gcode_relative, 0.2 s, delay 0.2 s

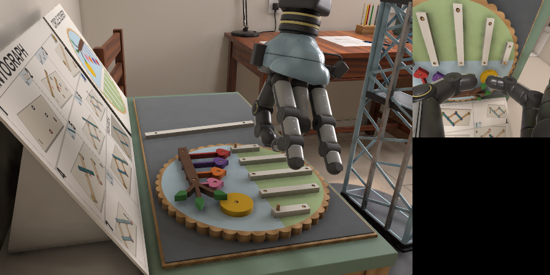R 605 385 860, 22 16 -96, 4 98 17, 12, tips 0 -19 158, 30 122 160, 0 17 160, -30 124 157. Camera 882 869 1123, -29 -86 -42, -95 31 2

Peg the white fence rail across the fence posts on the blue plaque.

G91 G1 X1.6 Y-52.3 Z3.6 A-1.9 B-0.4 C0.5 S12.2
